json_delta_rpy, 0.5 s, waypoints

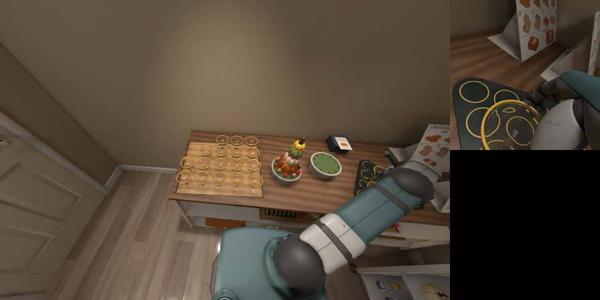R 522 -636 147, 30 7 -95, 20 -98 0, 73, tips 15 3 124, 21 92 125, 4 90 125. Base. Camera 17 180 858, 63 6 -77, 10 -99 0

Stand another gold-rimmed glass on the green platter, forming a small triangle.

{"arm": {"position": {"x": -2.0, "y": -0.9, "z": -16.4}, "rotation": {"roll": 0.0, "pitch": -0.1, "yaw": -0.4}, "grip": 0.60, "thumb": {"thumb_x": 1.3, "thumb_y": 19.0, "thumb_z": -0.6}, "index": {"index_x": -0.6, "index_y": -13.5, "index_z": 0.2}, "middle": {"middle_x": -0.1, "middle_y": -5.6, "middle_z": -0.8}}}
